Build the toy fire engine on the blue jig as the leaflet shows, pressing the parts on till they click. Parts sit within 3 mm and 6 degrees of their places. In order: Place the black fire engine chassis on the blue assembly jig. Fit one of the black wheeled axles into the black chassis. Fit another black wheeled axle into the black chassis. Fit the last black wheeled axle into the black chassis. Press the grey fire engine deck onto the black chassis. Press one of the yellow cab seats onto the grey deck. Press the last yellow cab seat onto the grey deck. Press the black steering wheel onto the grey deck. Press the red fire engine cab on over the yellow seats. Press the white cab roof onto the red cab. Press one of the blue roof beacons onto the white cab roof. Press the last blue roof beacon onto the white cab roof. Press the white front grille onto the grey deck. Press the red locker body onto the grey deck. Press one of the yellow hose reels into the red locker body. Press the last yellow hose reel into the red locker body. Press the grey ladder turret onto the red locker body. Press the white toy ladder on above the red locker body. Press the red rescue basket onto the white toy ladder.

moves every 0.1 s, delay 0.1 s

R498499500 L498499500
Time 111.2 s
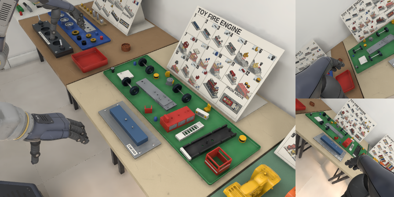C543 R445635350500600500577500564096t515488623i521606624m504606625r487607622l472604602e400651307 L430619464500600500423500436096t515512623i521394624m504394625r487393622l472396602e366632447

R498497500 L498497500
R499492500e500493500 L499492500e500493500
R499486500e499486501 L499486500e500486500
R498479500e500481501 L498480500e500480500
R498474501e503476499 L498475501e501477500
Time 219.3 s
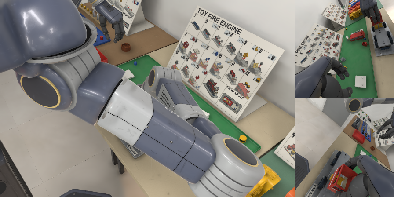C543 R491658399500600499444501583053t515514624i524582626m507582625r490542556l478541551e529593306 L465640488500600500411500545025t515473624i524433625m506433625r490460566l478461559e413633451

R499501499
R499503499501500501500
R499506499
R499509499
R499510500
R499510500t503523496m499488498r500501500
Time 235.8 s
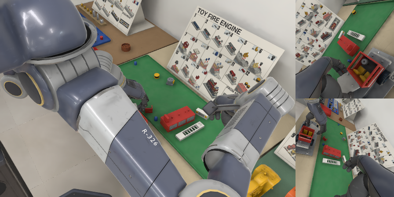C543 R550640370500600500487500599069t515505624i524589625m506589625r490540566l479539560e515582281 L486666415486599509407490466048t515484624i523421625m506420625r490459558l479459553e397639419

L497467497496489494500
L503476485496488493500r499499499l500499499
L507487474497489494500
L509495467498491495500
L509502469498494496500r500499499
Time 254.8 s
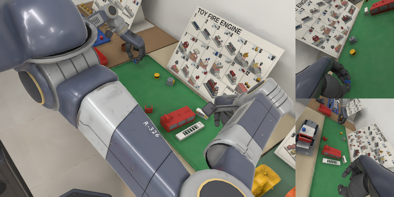C543 R550640370500600500487500599010t515529624i515565626m507543574r490540566l478539560e515577280 L488674497500600501401500516005t516463624i524443625m506444625r490460559l479461553e415635444

L504487442t501485495i498508497m500508497
L504487442r499499498l500499499
L504487443m499508496r499499499l500499499
L504487443
L504486443
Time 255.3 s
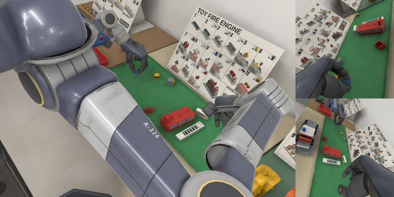C543 R550640370500600500487500599010t515529624i515565626m507543574r490540566l478539560e515577280 L490667469500600501401500516004t516463624i523443625m507444625r490459557l479460552e409639430

L504486443r500499499l500499499
L504487443
L504487443
L503486443
L503486443
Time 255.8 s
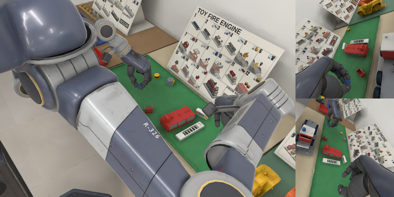C543 R550640370500600500487500599010t515529624i515565626m507543574r490540566l478539560e515577280 L493660437500600501401500516004t516463624i523443625m506444625r490458556l478458551e402640421

L503487444
L503487446
L503488452
L503491460
L501498473
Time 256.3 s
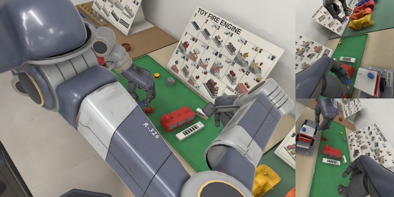C543 R550640370500600500487500599010t515529624i515565626m507543574r490540566l478539560e515577280 L496653405500600501401500516004t516463624i523443625m506445625r490458556l478458551e406640424

L500503484
L499503493
hold
hold
hold
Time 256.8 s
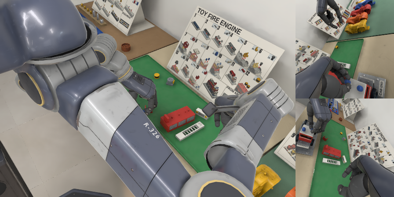C543 R550640370500600500487500599010t515529624i515565626m507543574r490540566l478539560e515577280 L496653399500600500401500516004t516463624i523443625m506445625r490458556l478458551e406640425

hold
hold
Lt500486495m500507497r500499500
L498499501
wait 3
L499500500500500499500
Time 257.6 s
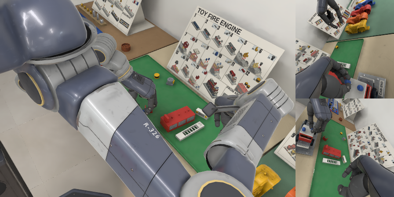C543 R550640370500600500487500599010t515529624i515565626m507543574r490540566l478539560e515577280 L496653399500600500401500516004t515463624i523443625m506444625r490457556l478458551e406640424

L498501500500501498500
L497502501499501498500
L497503501
L498504500
L499505500
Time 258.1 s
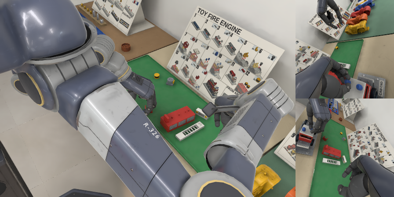C543 R550640370500600500487500599010t515529624i515565626m507543574r490540566l478539560e515577280 L496655399502600499402502517004t515463624i523443625m506444625r490457556l478458551e403640423

L499505500
L499504501
L499503501
L499503500
L498504500
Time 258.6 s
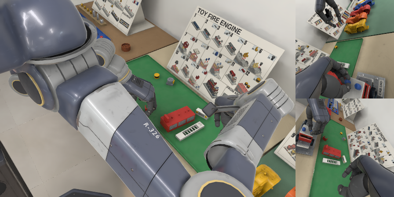C543 R550640370500600500487500599010t515529624i515565626m507543574r490540566l478539560e515577280 L496657399502600499402502517004t515463624i523443625m506444625r490457556l478458551e402640422

L498505500
L499506500
L498507500
L499499500500500500500
hold
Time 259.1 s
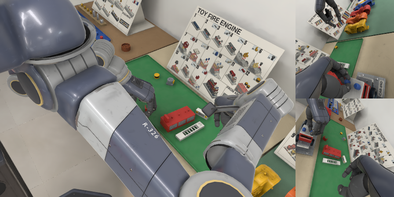C543 R550640370500600500487500599010t515529624i515565626m507543574r490540566l478539560e516577280 L496657399503600500402503517004t515463624i523444625m506444625r490457556l478458551e401640422

L499501500
hold
hold
hold
Lt499489497i499506498m500505498
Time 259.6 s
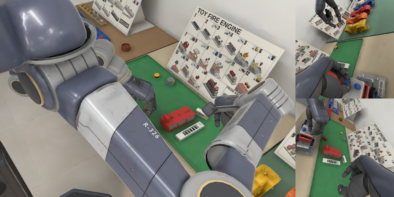C543 R550640370500600500487500599010t515529624i515565626m507543574r490540566l478539560e515577280 L496657399503600499402503517004t515463624i523444625m506445625r490457556l478458551e401640422

L498502501t500496499i500502499m500502499
Lt500501500i500499500m500499500
Lt500502500i500498500m500498500
Lt500503500i499497500m500496500
Lt500504500i500496500m500495500
Lt500507500i500494500m500492500r500502503l500502504
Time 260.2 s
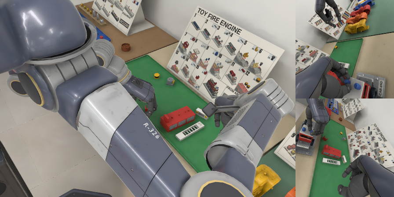C543 R550640370500600500487500599010t515529624i515565626m507543574r490540566l478539560e515577280 L496657399503600499402503517009t516465624i523440625m506442625r490457556l478458551e401640422

Lt499508500m500495500r500502506l500501503
R498499501500501500500t501497500i500503499 L498499500t499508501r500501505l501502506
R499502506500507500500t501488500i500511499 L498491500t499508501r500501503l501501503
R499506512500515500500t501480500i500519500 L498481502r500500502l500500502
R500509517500522500500t500480500i500520500 L495476511500501500500t500499500i500501500r500500502l500500502
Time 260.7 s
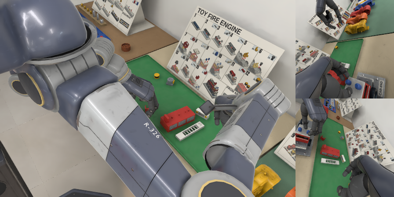C543 R550641371500600500494500600019t515523624i515571625m507543574r490540566l478539560e516577280 L496655399502600499402503517024t515474624i524435625m506436625r490459562l479461556e402640422

R500510521500526499500e512482509 L491476523500502501500t500496500r500500502
R499511523500527499500e514490513 L488482532500503501500r500500502
R498510523500527500500e509515513 L486490539500504500500r500500502l500500502
R498510523500528500500e504538514 L484495543500504500500r500500502
R500511524500531499500e503547521 L482496547501504501500
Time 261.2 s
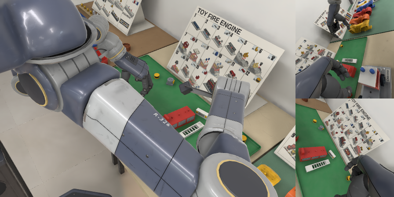C543 R550648384500600499547501589045t515506624i515587625m507543574r490540566l478539560e521580287 L490645417502600499403502523020t515471624i524436625m506436625r490459565l478461559e402640421

R501513527500535499500e505550532 L481496553501505501500l501500501
R501514530500537499500e507549543 L480496558500506501500
R501515531500538499500e507544552 L479496560500506501500
R501516531500539500500e507536559 L478495561500505501500
R500516530500539500500e506528564 L478495560501505501500
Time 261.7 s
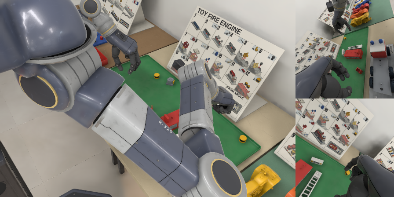C543 R551655398500600500589500546045t515506624i515587625m507543574r490540566l478539560e523601304 L480643445501600500405501532020t515471624i524436625m506436625r490459566l479461560e405640423

R500516529499539499500e503521568 L478495559501506501500
R500516529499539500500e499514570 L478495559500506501500
R500517529499538500500e496507570 L480495556500505501500
R500516529499538500500e492501570 L482496550501505500500
R500514527500535500500e489496565 L485496540501504500500
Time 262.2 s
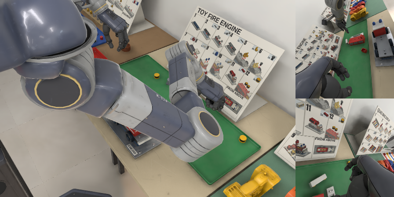C543 R553665417500600499595500468045t515506624i515587625m507543574r490540566l478539560e523611347 L468641480500600500409500542020t515471624i524436625m506436625r490459566l479461560e413635444

R499512523500530499500e487491557 L489497529501502501500
R499512516500522499500 L493498515501501501500
R499514508500513500500
R500511502500506500500
L501499498500500500500
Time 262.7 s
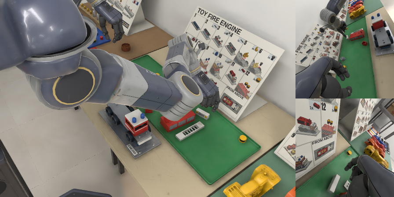C543 R552672425500600499577499436045t515506624i515587625m507543574r490540566l478539560e517608367 L465640488500600501410499544020t515471624i524436625m506436625r490459566l479461560e414633449

hold
R500499499501500500500 L500499499
hold
hold
hold
R500500498 L500499497
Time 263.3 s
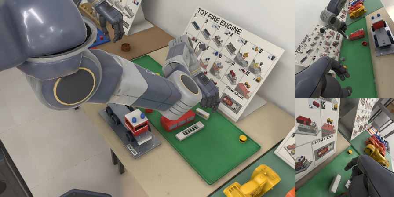C543 R553672425500600500577500436045t515506624i515587625m507543574r490540566l478539560e517608367 L465640488500600500410499544020t515471624i524436625m506436625r490459566l479461560e414633450

hold
hold
hold
R500506499
R500514499500501500500
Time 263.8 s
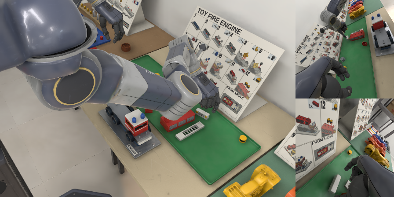C543 R553673425500600499577500436045t515506624i515587625m507543574r490540566l478539560e516608367 L465640488500600500410499544020t515471624i524436625m506436625r490459566l479461560e414633449

R500517499
R500516499t500506500i500495500
R499512499
R499508499t500513500i500488500m500500498r500500498l501501498
R500504499t500502500i500497500m500500501r500499500l501500500
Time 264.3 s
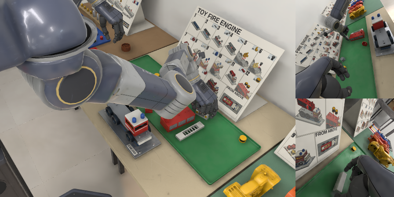C543 R553681425500600499576500435038t515511624i515583625m507543574r490540566l478539559e514609369 L465640488500600500410499544020t515471624i524436625m506436625r490459566l479461560e414633449

Rt501510499i501489499m500500499r500500499l500500499
R499500499t500497500i500502500m500500501r500500501l500500501
Rt500501500i500498500
Rt500510499i500489499m500500499r500500499l500500499
Rt501520497i501480497m500500497r500500497l500500497
Rt501522496i502478496l501500497
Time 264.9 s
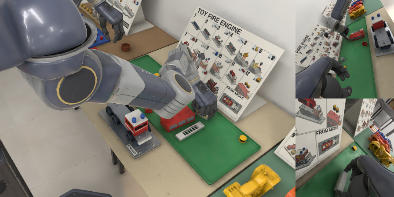C543 R553682425500600499576500435031t515515624i515577625m507543573r490540565l479539559e513610370 L465640488500600500410499544020t515471624i524436625m506436625r490459566l479461560e414633449

Rt502524495i503477495m500500497r500500497l501501497
Rt502524495i503477495m500500497r500500497
Rm500500497l500500498
Rm500500497r500500497l500500498
hold
R500498498m500500497r500501497l500501498
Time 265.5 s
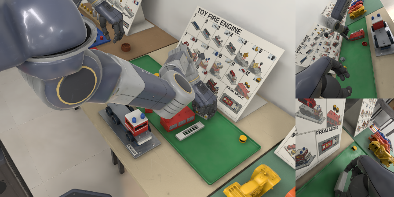C543 R553682425500600499576500435029t515516624i515577625m507544567r490540560l479540554e513610370 L465640488500600500410499544020t515471624i524436625m506436625r490459566l479461560e414633450

R500490498
R499480498
R496469497501497500500t501524495m500501498r500501499l500501499
R491463492500493500500e514498479
R480467484500486500500e514504468
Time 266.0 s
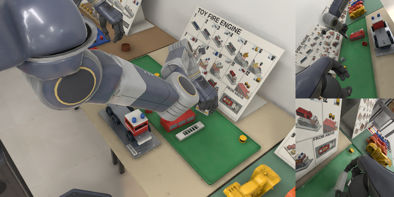C543 R552674425500600500577500437029t515516624i515577625m507544564r490541557l478541552e516609366 L465640488500600500410499544020t515471624i524436625m506436625r490459566l479461560e414633449

R471475478500480500500m500501499r499501499l500500499e510510459 L500499498
R463481473500475500500e505513455
R458485470499471500500e502511451
R455487468499468500500e500508451
R454487468499468500500e500503452
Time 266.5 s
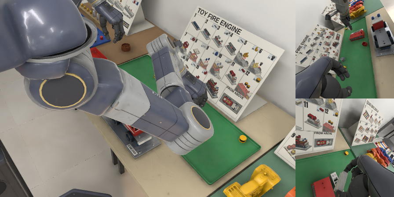C543 R534660411501600500597499478030t515516624i515577625m507545563r490542556l478542551e521615338 L465640488500600500410500544020t515471624i524436625m506436625r490459566l479461560e414633450

R453488468499468501500e501496454
R454488468499468501500e504489456
R455488468499469500500e507483459
R455490469499469500500e510476464
R462501474499474501500e508476472
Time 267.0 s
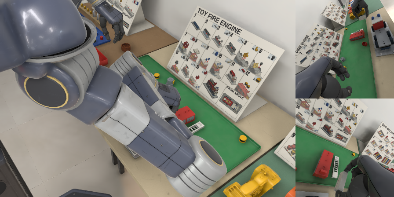C543 R509653394501600500593499536030t515516624i515577625m507545563r490542556l478541551e523608315 L465640488500600500410499544020t515471624i524436625m506436625r490459566l479461560e414633450

R474518481499482501500e505482480
R485524490500490501500
R493521496500496501500
R498514499
hold
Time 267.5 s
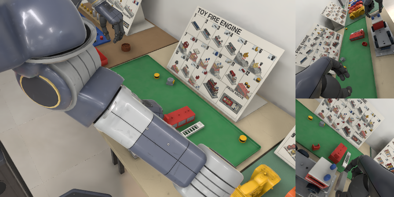C543 R500661387501600500582500557030t515516624i515577625m507545563r490542556l478541551e524603309 L466640488499600500410499544020t515471624i524436625m506436625r490459566l479461560e414633450

hold
hold
R499500500
R498502502
R497503503501500501500
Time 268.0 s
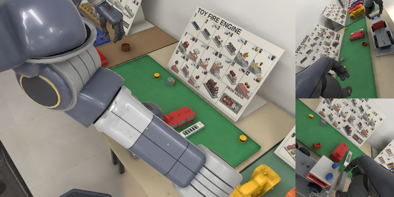C543 R499663388500600500582500557030t515516624i515577625m507545563r490542556l478541551e524604310 L465640488500600500410499544020t515471624i524436625m506436625r490459566l479461560e414633450

R496503503
R497503503501500501500
R497503503
R497503503501500501500
R497503503t503524496r500501499
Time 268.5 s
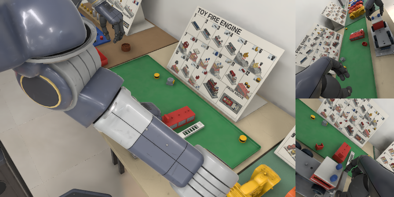C543 R498664390498600501582501557030t515516624i515577625m507545563r490542556l478541551e523606311 L465640488499600500410499544020t515471624i524436625m506436625r490459566l479461560e414633450

R497503502
R498504501
R499505500
R500505499
R500505499
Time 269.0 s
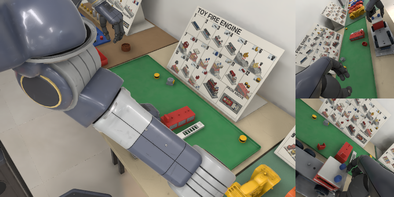C543 R497667391498600501582501557030t516516625i515577625m507545563r490543556l478542551e522607312 L465640488500600500410499544020t515471624i524436625m506436625r490459566l479461560e414633450

R500505499
R499504499
R499504499
R499504499
R499504499
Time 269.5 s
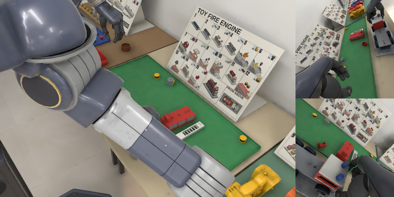C543 R497669391498600502582501557030t516516625i515577625m507545563r490543556l478542551e522607311 L465640488500600500410499544020t515471624i524436625m506436625r490459566l479461560e414633450

R499506499
R499507499
R500499499
hold
hold
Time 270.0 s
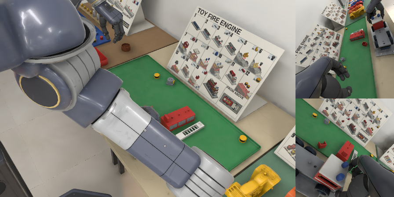C543 R498669391498600502582501557030t516516625i515576625m507545563r490543556l478542551e522607311 L465640488499600500410499544020t515471624i524436625m506436625r490459566l479461560e414633450

R499500499t501524495
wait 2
R499501499t500515498i501486498
Rt500502500i500498500
Rt500499500i500501500
Rt500497500i500502500
Rt500496500i500503500
Rt500494500i500506500m500499502r500499501l500499501
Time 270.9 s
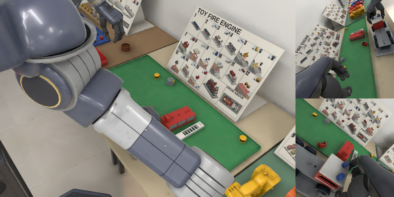C543 R497670391498600501582501557034t515513625i515579625m507545563r490543556l478542551e522608311 L465640488500600500410499544020t515471624i524436625m506436625r490459566l479461560e414633450

R499500500i500506500m500499505r500499502
Ri500504500m500500506r500499505l500499504
Rm500500506r500499504l501499504e496503496
Rm500500506r500499507l501499506e486511488
Rm500499505r500500504e477517482
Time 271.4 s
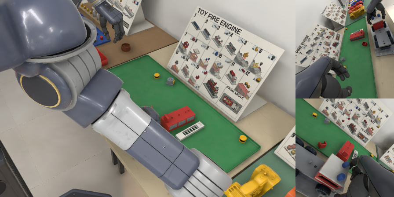C543 R497670391498600502582501557042t516508625i515585625m507545570r490541560l478540555e521608311 L465640488500600500410499544020t515471624i524436625m506436625r490459566l479461560e414633450

Rr500501503l501499504e473518481
Rr500500502l500500502e472518483
R500500499t499501500e471517485
Rm500500501l500500501e470516487
Rr500499501e470514489
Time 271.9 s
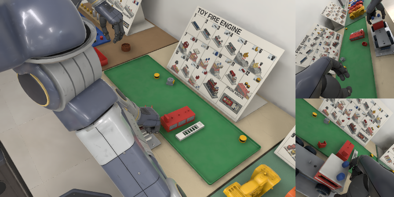C543 R498670391498600501582501557041t515508625i515585625m507544574r490541565l478539559e503619300 L465640488500600500410499544020t515471624i524436625m506436625r490459566l479461560e414633450

Re470513491
Re470512493
R499498499e475510496 L501500497t500505500i500494500m500495500
R499489499e491504500 L508503489500502500500t500513500i500486500m500486500
R502480499500499500500e507498502 L517506480500505500500t500521500i500478500m500479500
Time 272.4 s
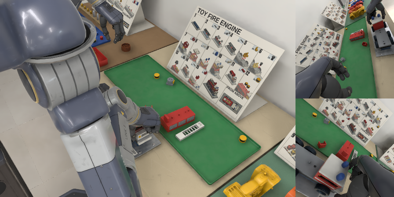C543 R497668391498600502582501557041t515508625i515585625m507544574r490540566l478539560e491625297 L467641486499600500411499546030t515476624i524431625m506431625r490459566l479461560e414633449

R510473496500494500500 L526509470500507500500t500519500i500481500m500481500
R520470491500488500500 L532512463500509500500
R533474485500480500500 L535513459500510500500i500496500
R543480481500473500500e527445461 L535513458500510499500
R544482481500473500500e525439464 L533512460500509499500
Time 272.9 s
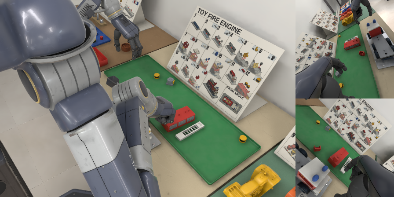C543 R511655385498600500562502579041t515508625i515585625m507544574r490540566l478539560e501609286 L485647467499600500420499560068t514495624i524412625m506412625r490459566l479461560e417635443

R541483482500475499500e526433474 L531511464500508499500
R539485484500476499500e527429484 L529511467500508499500
R538486485501477500500e517444491 L527510469500507499500
R536485486501478500500e508466496 L525510470500507500500
R536485485501478499500e505483500 L528511467500508500500
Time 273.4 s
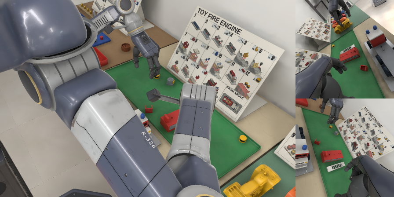C543 R534646376499600499521501598041t515508625i515585625m507544575r490540566l478539560e512578277 L501653448499600501430499571068t514495624i524412626m506412625r490459566l479461560e423634441

R536486485500477499500 L534512461500509499500
R532487487500479500500 L537513457500510499500
R524489490501483500500 L538514456499510499500
R515493494501489500500 L535513459499510499500
R505497498500495500500 L531511464500509499500
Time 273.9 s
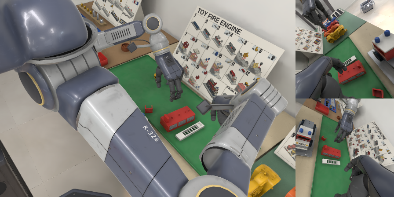C543 R550640370500600500488500599041t515508625i515585625m507544575r490540566l478539560e515579280 L521661426499600501444499583068t515495624i524412626m506412625r490459566l479461560e436629441

L523511473500506499500
L513513484500504498500
L505511493
L500505498
hold
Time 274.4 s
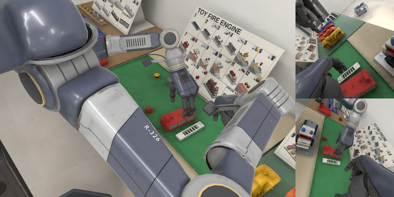C543 R550640370500600500487500599041t515508625i515585625m507544575r490540566l478539560e515579280 L529667417500600501450499587068t515495624i524412626m506412625r490459566l479461560e443626440

hold
hold
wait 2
R497499501 L498499502
hold
R498499501
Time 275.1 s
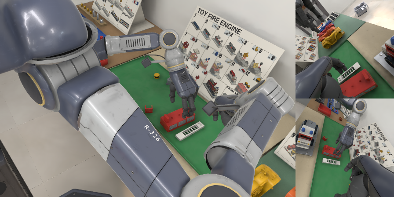C543 R550640370500600500487500599041t515508625i515585625m507544575r490540566l478539560e515579280 L529667417500600501450499587068t515495624i524412626m506412625r490459566l479461560e442626440

hold
hold
L499506500499501500500
L498512500
L498516500
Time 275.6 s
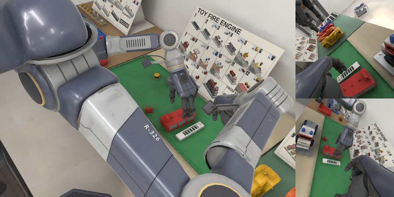C543 R550640370500600500487500599041t515508625i515585625m507544575r490540566l478539560e515579280 L528669418500600500451500587068t515495624i524412626m506412625r490459566l479461560e443626440

L499517500
L499516500
L498514500500500500500t500495500i500504500m500504500
L498511500m500505500
L499507500t500495500i500504500m500505500
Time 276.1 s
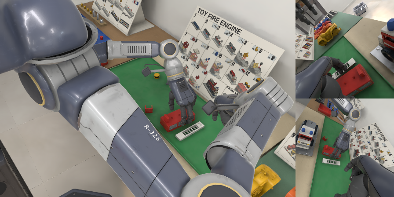C543 R550640370500600500487500599041t515508625i515585625m507544575r490540566l478539560e515579280 L528678418500600500451500587062t515492624i524415626m506415625r490459566l479461560e442627439

L499503500t500499500i500501500m500501500
Lt501493500i500504500m500503500r500500499l500500499
Lt500498500i500502500m500502500r500501500l500501500
Lt501494500i500503500m500504500r500500499l500500499
Lt501486498i500507499m500508498r500500497l500500498
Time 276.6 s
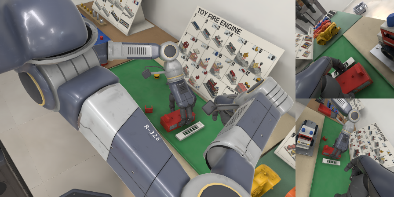C543 R550640370500600500487500599041t515508625i515585625m507544575r490540566l478539560e515579280 L529679418500600500451500587053t515487625i524418626m506419625r490460566l479461559e442627438

Lt501477496i499512499m500512498l501500497
Lt501476495i499513498m500513497r500500497l501500497
Lt501475494i499514498m500514497r500500497
Li499514498m499514497l500500498
Lr500500497l500500498
Ll500500498
Lm500514497r500499497l500499498
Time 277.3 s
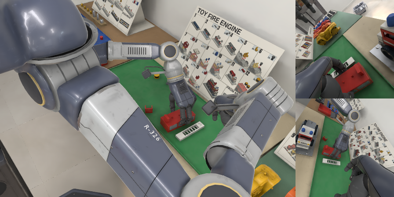C543 R550640370500600500487500599041t515508625i515585625m507544575r490540566l478539560e515579280 L529679417500600500451500587047t515484624i524421625m506421625r490460559l479461554e442627438

L498498500
L498490500
L499479500t502474494r499499498l500499498
L499467501
L498459501
